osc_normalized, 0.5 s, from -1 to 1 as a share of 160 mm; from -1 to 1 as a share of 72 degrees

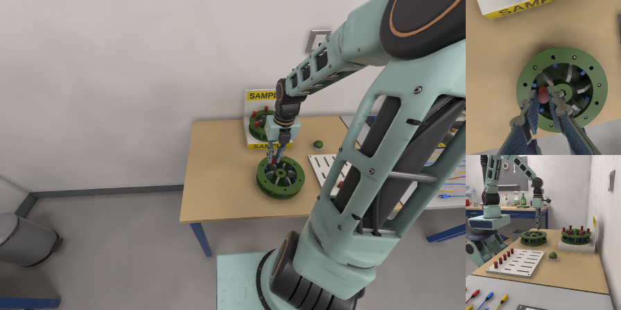R 427 -56 929, -1 -1 -100, -1 -100 1, 17. Base. Camera -3 130 1462, 65 -4 -76, -6 -100 0

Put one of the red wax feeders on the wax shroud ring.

[0.062, 0.187, -0.073, 0.000, 0.000, 0.000, 1.00, 0.000, 0.000, 0.000]
